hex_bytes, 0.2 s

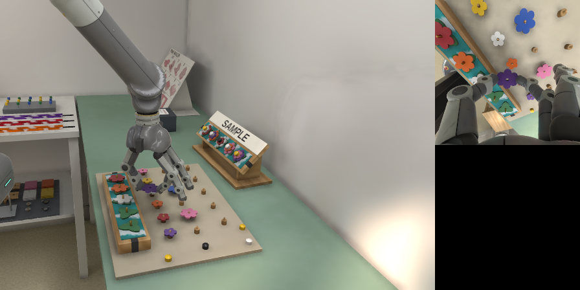R -146 495 905, 4 100 0, 98 -4 -20, 35, tips 0 -31 175, 30 100 175, 0 28 177, -30 98 175. Base. Camera 585, 3 38 93, 100 -7 0

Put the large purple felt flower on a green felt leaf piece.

59080A7C27F57FF7C6DD98008008008008008008008008008007DF80F800800800
